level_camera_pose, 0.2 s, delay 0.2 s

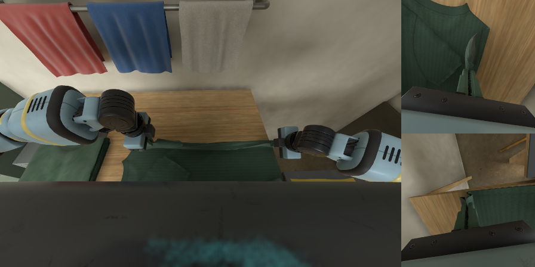R 317 511 275, -1 90 44, 1 44 -90, 4. L -190 435 240, 0 99 15, -1 -15 99, 4. Base. Head 0 57. Camera 1352, 0 84 54, 100 0 0
R579628319499590544501544410004 L453609310500599515499485599004 B500500500 E500500

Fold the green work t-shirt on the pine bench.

R579631313499583555501555417003 L453618295499598518499482598000
